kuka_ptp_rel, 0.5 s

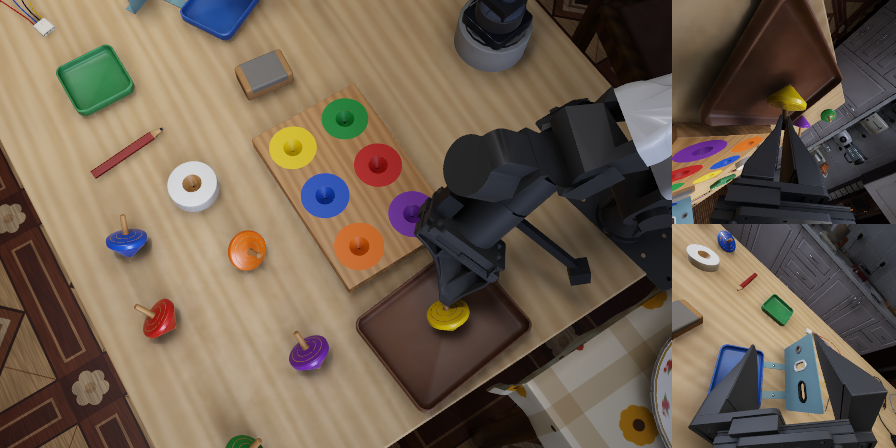R joints -52 -80 168 40 43 103, 264 -311 131, 91 2 -41, 32 -67 67, 75. L joints 30 -29 152 17 105 -39, 313 235 51, 66 -9 -75, 69 47 55, 6. Camera 534 305 813, -22 -27 -94, -76 65 -1

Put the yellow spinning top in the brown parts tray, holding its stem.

L: PTP_REL {A1 0.34, A2 1.71, A3 1.50, A4 -4.61, A5 2.02, A6 -0.54}
L: GRIP(0.0)
